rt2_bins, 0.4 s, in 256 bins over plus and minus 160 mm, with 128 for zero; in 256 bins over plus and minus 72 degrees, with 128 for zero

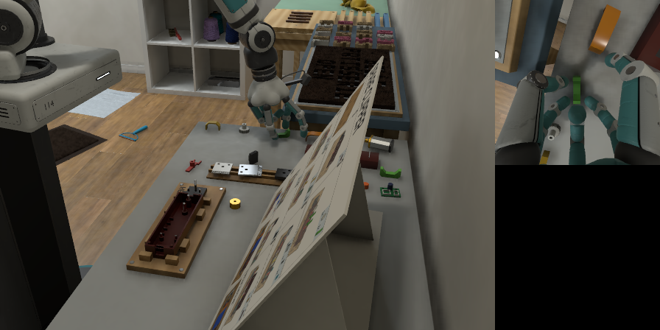R 521 334 821, 18 10 -98, -41 -90 -16, 36, tips 0 -37 147, 73 -24 147, 12 17 147, 12 -17 93, -20 -7 147. Base. Camera 842 -751 1364, -30 81 -50, 94 34 0

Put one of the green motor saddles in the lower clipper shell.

0 128 128 128 128 128 128 201 128 128 128 128 128 128 126 125 128 128 128 128 130 129 128 128 128 128
